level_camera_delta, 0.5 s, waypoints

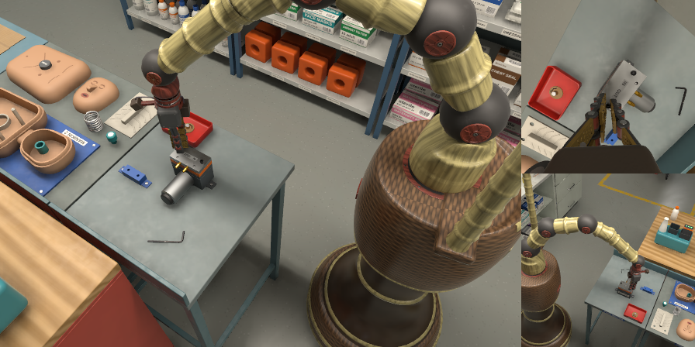R -232 903 748, -1 100 0, 7 0 -100, 8. Base. Camera 1017, 0 81 58, 100 1 0

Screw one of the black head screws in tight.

R499501500500504500509 B500500500
